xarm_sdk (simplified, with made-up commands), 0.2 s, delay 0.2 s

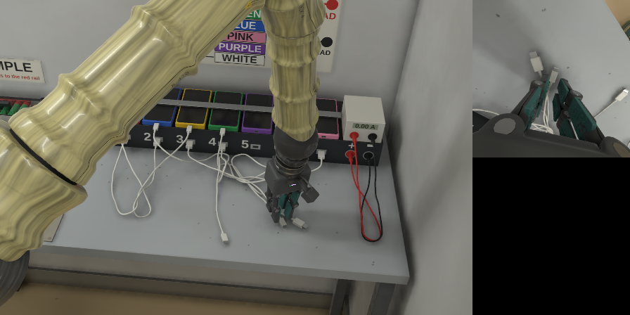R 696 -429 36, 13 11 -99, -68 74 -1, 18. Base. Camera -232 -666 974, 72 27 -64, 37 -93 3
arm.set_servo_cartesian([696.4, -429.0, 36.1, -179.4, 9.7, -137.3])
arm.set_gripper_position(139)
base.move(0.0, 0.0, 0.0)

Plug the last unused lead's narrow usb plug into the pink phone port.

arm.set_servo_cartesian([696.3, -429.9, 20.7, -179.5, 12.7, -137.6])
